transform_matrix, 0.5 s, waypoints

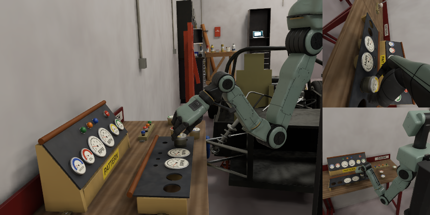R 608 164 98, 41 -40 -82, 69 73 -1, 31, tips 19 20 149, 19 87 150, 8 54 76, -13 52 67. Base. Camera 629 1192 450, 5 -97 -23, -100 -3 -5
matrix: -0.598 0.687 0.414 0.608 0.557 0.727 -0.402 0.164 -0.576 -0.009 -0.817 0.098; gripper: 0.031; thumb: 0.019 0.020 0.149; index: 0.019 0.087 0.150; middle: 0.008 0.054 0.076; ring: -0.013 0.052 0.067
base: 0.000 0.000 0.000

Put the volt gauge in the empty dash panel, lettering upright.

matrix: -0.598 0.687 0.414 0.608 0.557 0.727 -0.402 0.164 -0.577 -0.009 -0.817 0.093; gripper: 0.016; thumb: 0.020 0.038 0.146; index: 0.022 0.070 0.146; middle: 0.008 0.053 0.076; ring: -0.013 0.051 0.068
